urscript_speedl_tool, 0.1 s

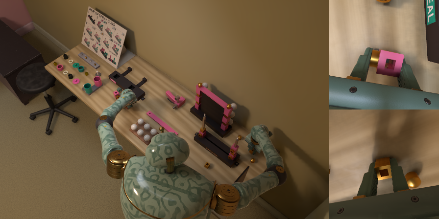R 457 1623 868, 0 100 0, 61 0 -79, 22. L -305 1621 1218, -19 91 36, 88 -1 48, 40. Base. Camera 1641, -3 81 59, 100 3 0

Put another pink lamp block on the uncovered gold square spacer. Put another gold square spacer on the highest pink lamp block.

speedl(in_tool([-0.007, -0.004, -0.106, 0.00, 0.00, 0.00]), a=5) # right
rq_move(255) # right
speedl(in_tool([0.036, 0.009, -0.098, 0.00, 0.00, 0.00]), a=5) # left
rq_move(185) # left
set_base([0.000, 0.000, 0.00])
